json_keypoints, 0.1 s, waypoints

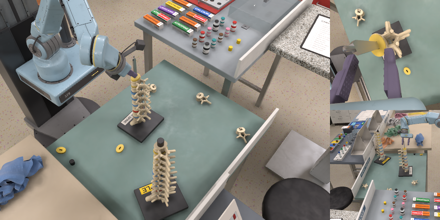R 594 -20 303, 14 57 -81, 97 -24 0, 40. Base. Camera 1070 -514 967, -35 51 -78, 81 59 2
{"arm": {"points": [576.9, -88.8, 400.1, 564.9, -12.8, 303.3, 622.7, -27.2, 303.2]}, "base": [0.0, 0.0, 0.000]}

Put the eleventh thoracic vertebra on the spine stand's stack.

{"arm": {"points": [527.8, -86.7, 428.7, 525.9, -6.3, 333.8, 586.1, -31.8, 333.6]}, "base": [0.1, 0.9, 0.001]}
